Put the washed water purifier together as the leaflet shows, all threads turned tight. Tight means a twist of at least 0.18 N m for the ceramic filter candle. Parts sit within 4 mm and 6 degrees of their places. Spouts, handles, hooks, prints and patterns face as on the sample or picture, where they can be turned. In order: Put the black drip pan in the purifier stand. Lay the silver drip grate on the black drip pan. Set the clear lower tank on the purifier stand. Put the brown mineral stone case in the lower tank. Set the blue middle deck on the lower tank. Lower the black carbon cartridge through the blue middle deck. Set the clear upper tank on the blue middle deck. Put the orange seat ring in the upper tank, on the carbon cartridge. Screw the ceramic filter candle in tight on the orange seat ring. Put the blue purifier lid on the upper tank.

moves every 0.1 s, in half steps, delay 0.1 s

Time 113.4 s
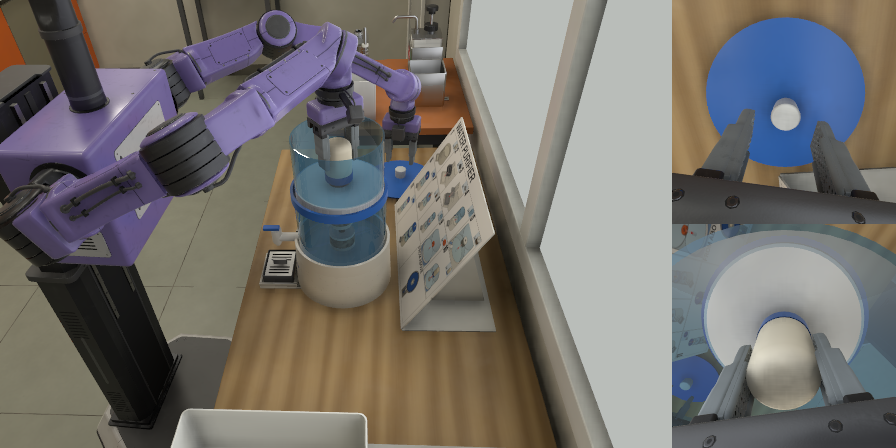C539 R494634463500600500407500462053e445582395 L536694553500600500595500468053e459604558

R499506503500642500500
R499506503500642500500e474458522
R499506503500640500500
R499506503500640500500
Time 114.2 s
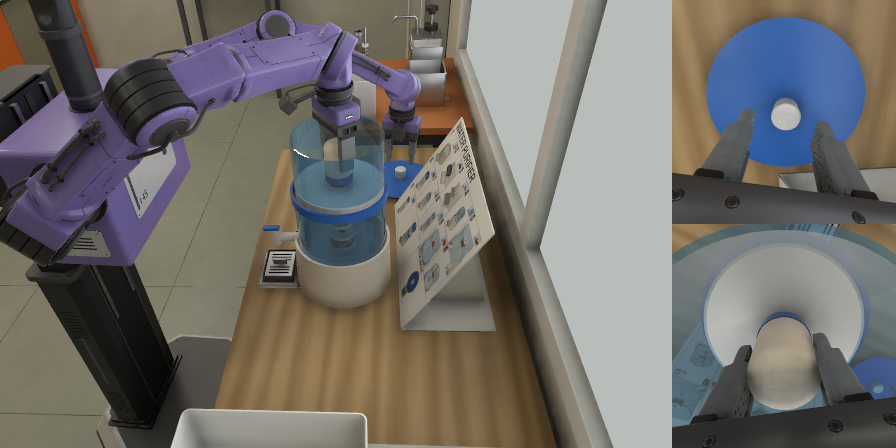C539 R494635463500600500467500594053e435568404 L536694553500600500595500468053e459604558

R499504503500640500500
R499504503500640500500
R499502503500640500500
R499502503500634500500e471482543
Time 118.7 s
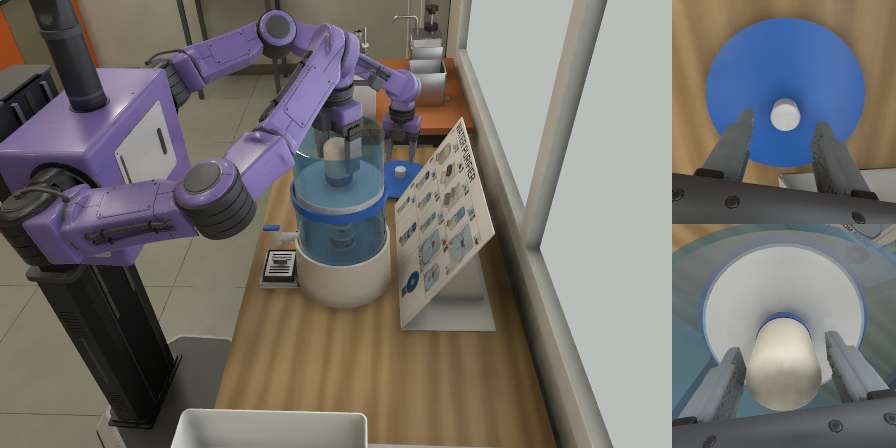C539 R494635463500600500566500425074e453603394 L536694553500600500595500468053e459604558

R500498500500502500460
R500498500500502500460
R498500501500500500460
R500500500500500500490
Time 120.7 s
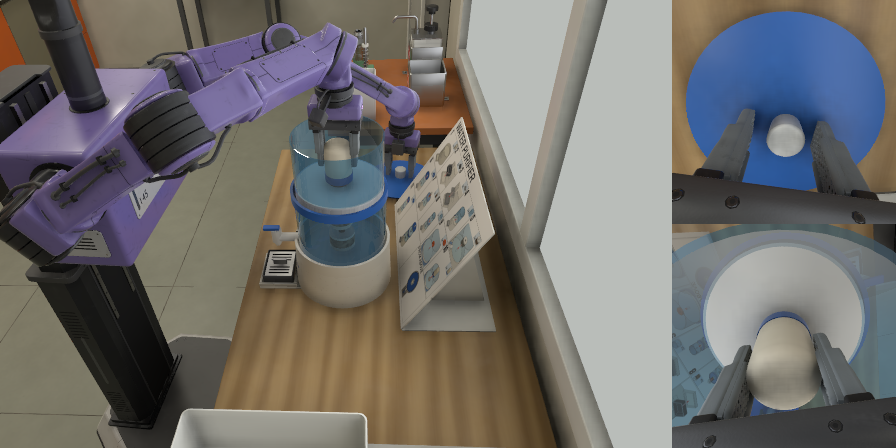C539 R494635463500600501403500524054e443578396 L536705553500600500595500468053e462611556

R500510500500640500500e474462529
R498510501500640500500e471462533
R498512501500642500500e471466536
R498512501500642500500e470468539
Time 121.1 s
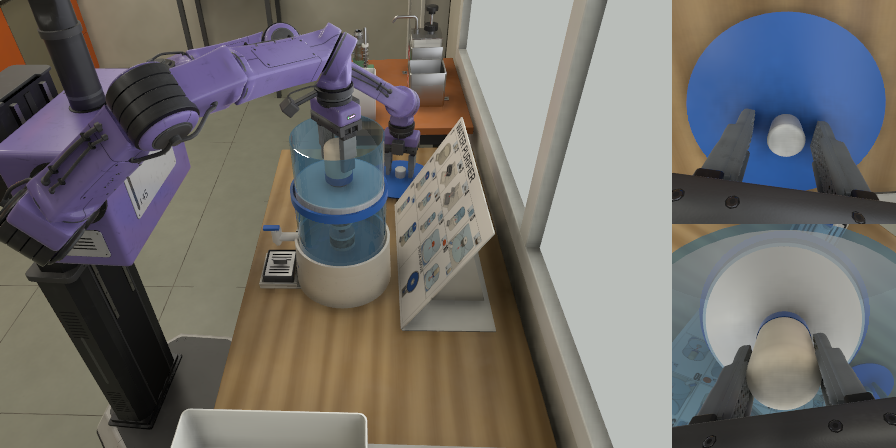C539 R494635463500600501450500587054e438571401 L536705553500600500595500468053e462611556

R498512501500642500500e471470540
R498514501500640500500
R498514501500638500500
R498514501500622500500
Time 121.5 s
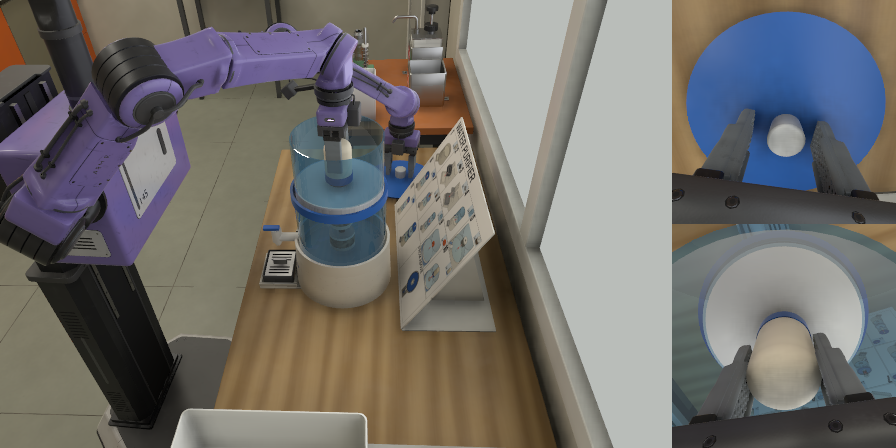C539 R494635463501600500529500596054e433566407 L536705553500600500595500468053e462611556

R498514501500604500500
R500514500500582500500
R500514500500562500500
R500514500500538500500
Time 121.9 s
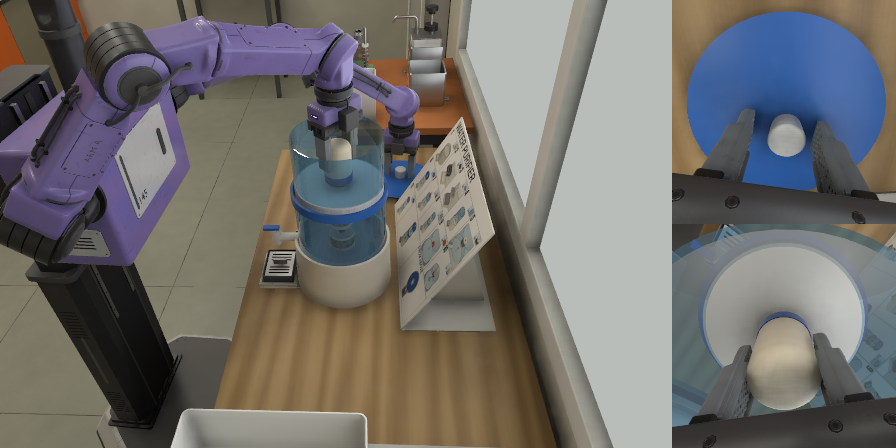C539 R494635463500600500577500564054e428563414 L536705553500600500595500468053e462611556

hold
hold
hold
R499514503500502500500
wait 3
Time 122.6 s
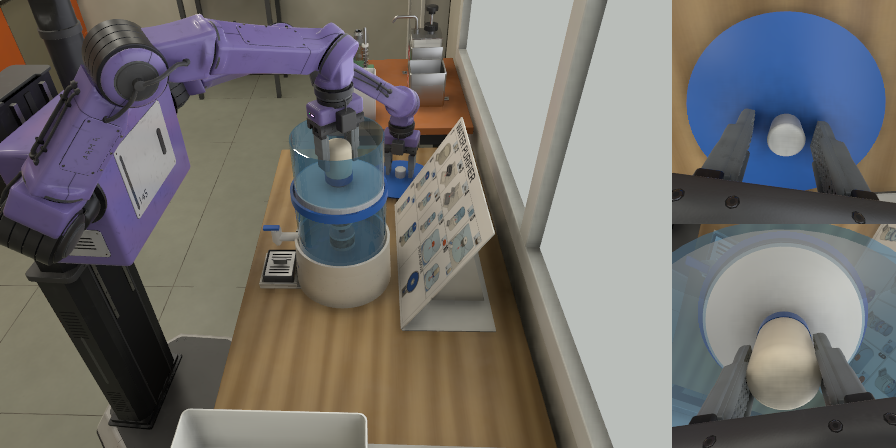C539 R494635463500600500584500554054e427562416 L536705553500600500595500468053e462611556

hold
L504504499
hold
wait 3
R499514503500512500500e502502499
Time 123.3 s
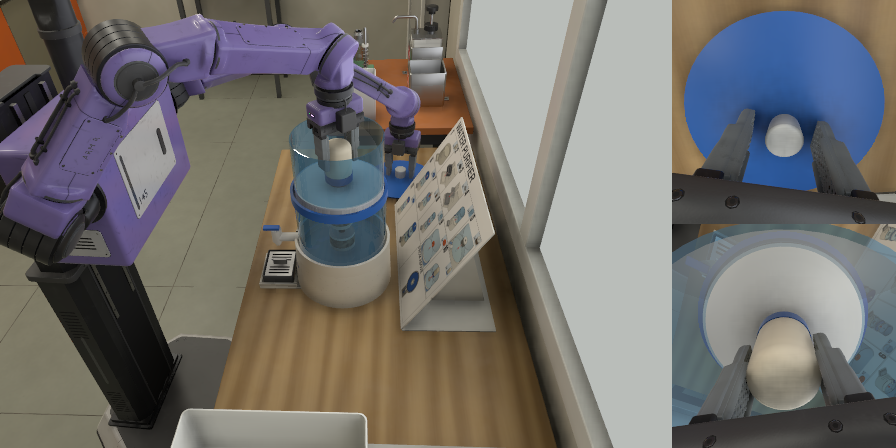C539 R494635463500600500584500554054e427562416 L536705553500600500595500468053e462611556

R499514503500526500500e501502502
R499514503500538500500e502502499
R500514500500540500500e502502496
R500514500500530500500e502502496
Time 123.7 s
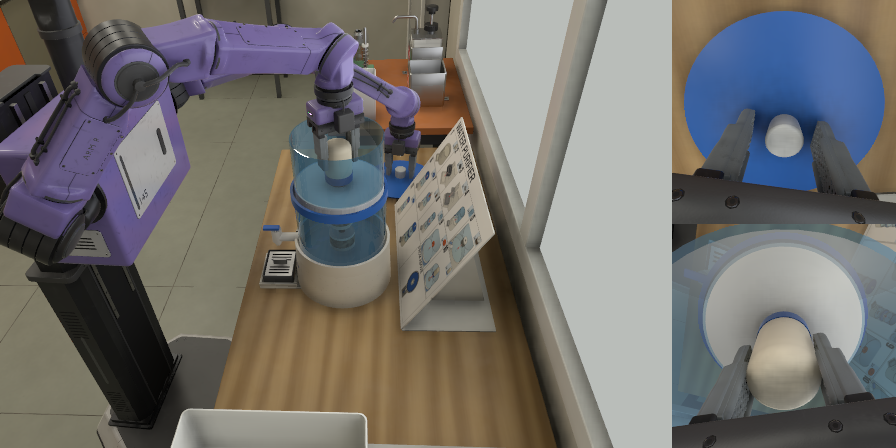C539 R494635463500600500591500542054e427563416 L536705553500600500595500468053e462611556

hold
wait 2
R499514503500502500500
hold
R499514503500502500521 L500502500500500500460
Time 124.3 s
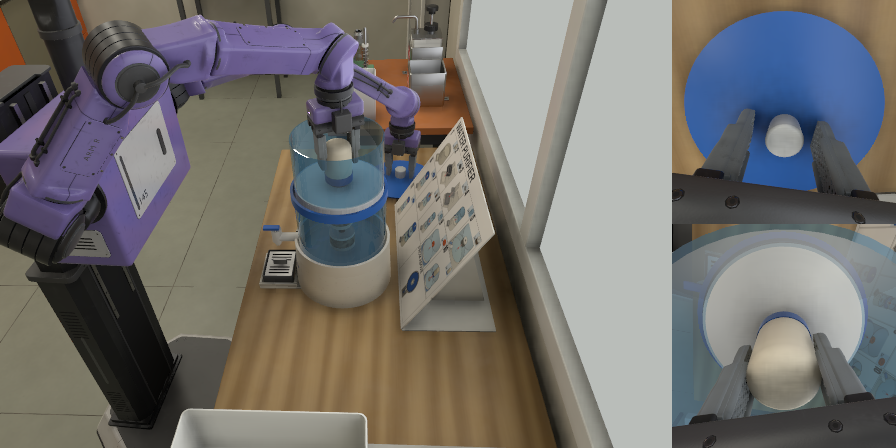C539 R494635463500600500594500533054e427563415 L536705553500600500595500468053e462611556

L500502500500500500460
L500502500500500500461
L500500500
R497484499 L500486500
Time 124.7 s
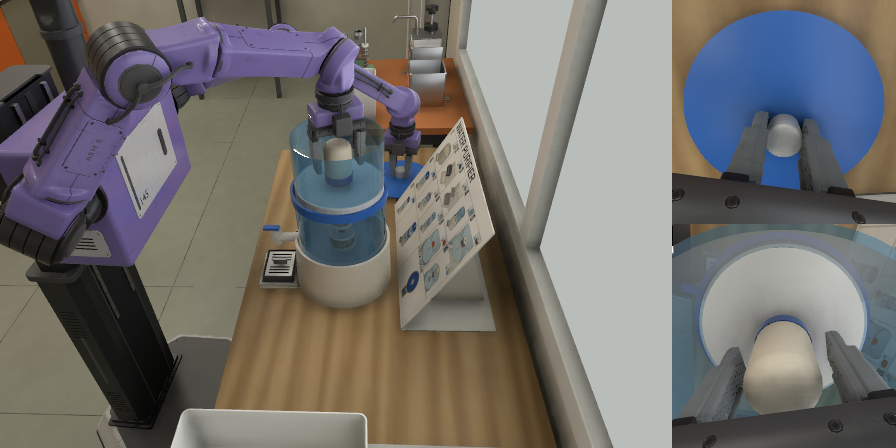C539 R494637463500600500595500532075e427563416 L536705553500600500595500468030e462611556

R500458500 L500460500
R500426500 L500428500
R499400498 L499404498
R497396488 L498384497
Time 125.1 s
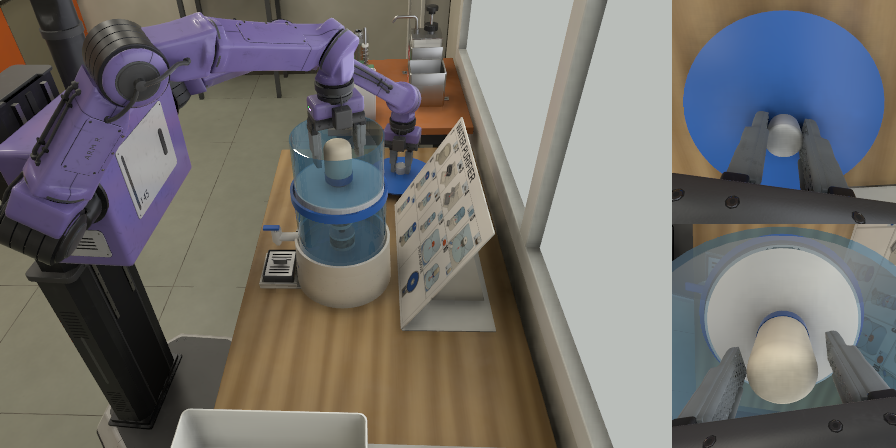C539 R494632463500600500595500532075e426562415 L536700553500600500595500468030e461608557

R496410472 L496372493
R497434440 L495364489
R495456405e479474435 L495358484
R491472377 L492356481e473442503
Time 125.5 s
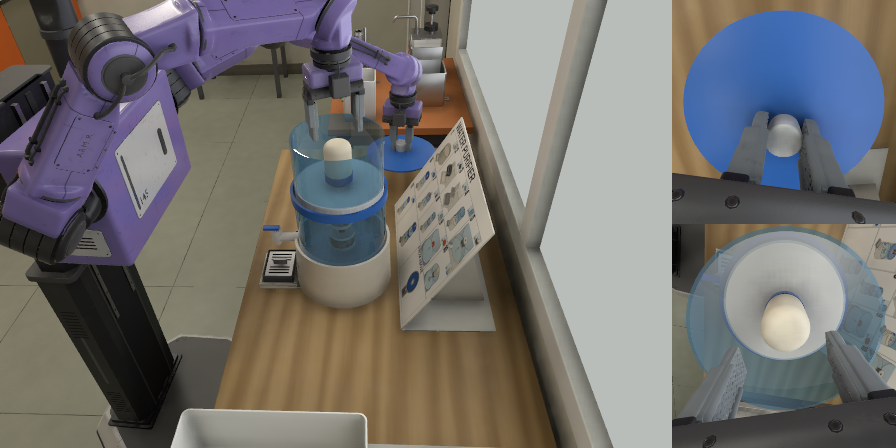C539 R494615458500600500595500532075e422558410 L536677552500600500595500468030e456594559

R488482362 L491356475e474446500
R488498357 L486360468
R487518360 L484364461
R488542365 L476372446
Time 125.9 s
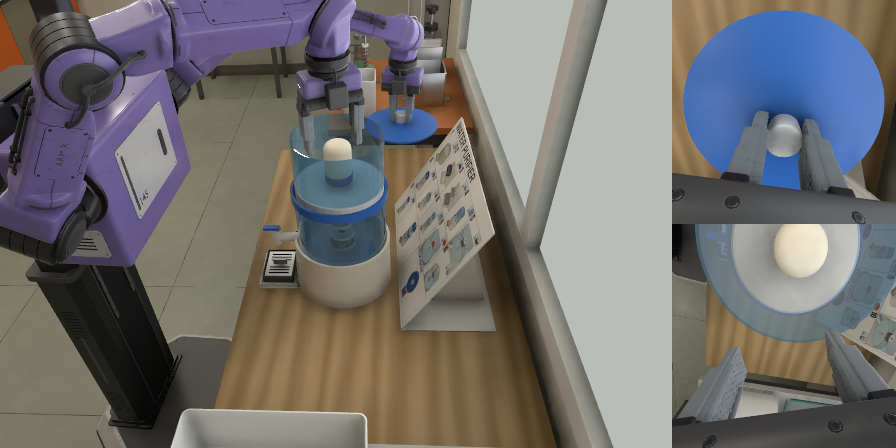C539 R492613435501600500595499532075e417554395 L534654548500600500595500468030e451585559

R486562370e476502416 L471380430
R487574375e481510417 L464392413
R487582379 L456406400
R490588382 L452412398
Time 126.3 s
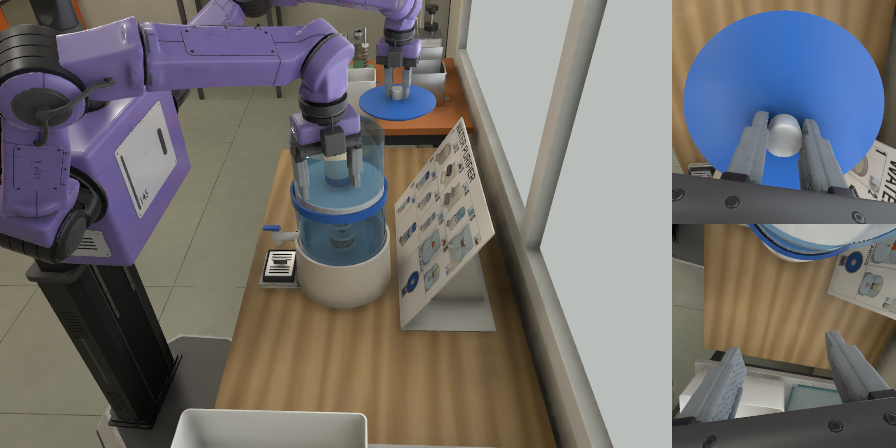C539 R491621416501600500595499532075e414554384 L530637539500600500595500468030e448577556

R489590385 L451408403
R490586394e493526435 L452400412
R490576408 L452394416
R492556433500500500500 L453396414
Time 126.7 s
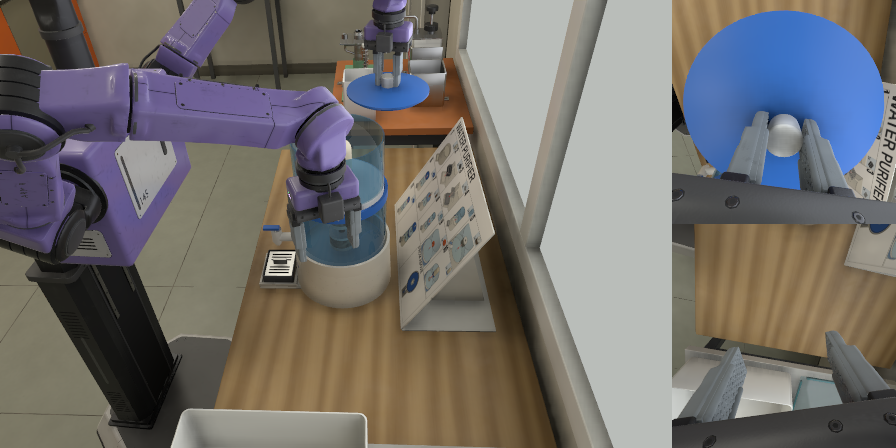C539 R489637395500600500595500532075e412559370 L522619521500600500595500468030e442566549

R494530461 L452408405
R497512485 L451428393
L449448383e485472445
L449468375
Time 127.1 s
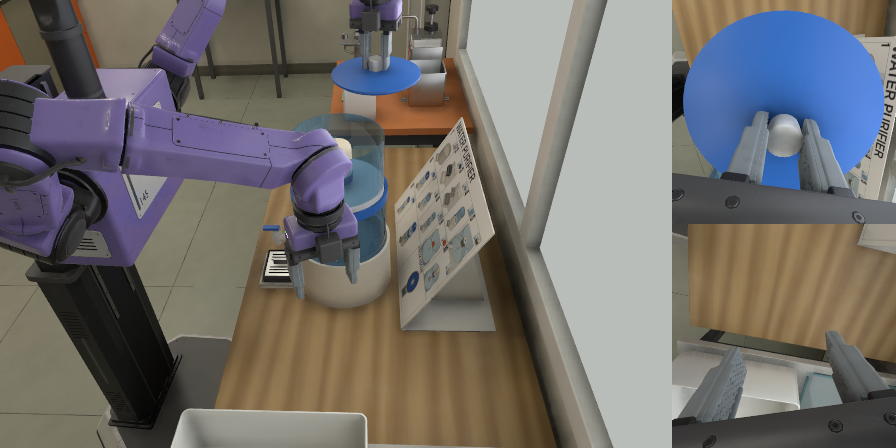C539 R488642388500600500595500532075e411560368 L515606508500600500595500468030e439561542

L448482369
L446494368
L445502369
L444510374
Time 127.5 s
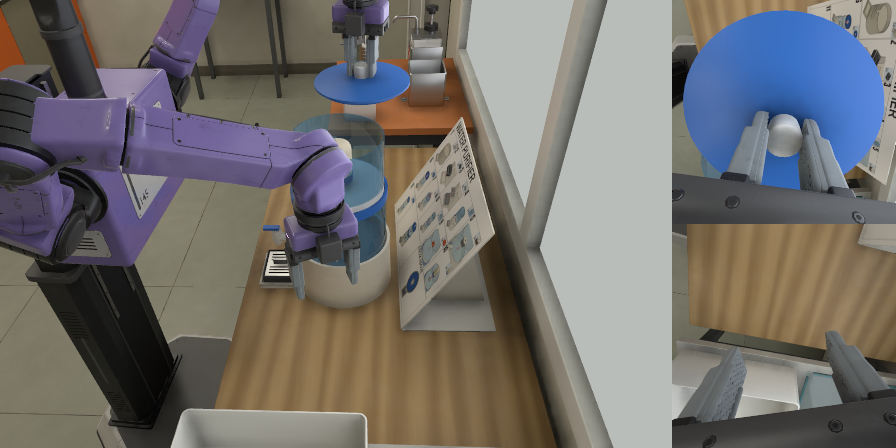C539 R489643388500600500595500532075e412560368 L506602486500600500595500468030e437557532

L443518384
L451524410
L464528442
L480524470
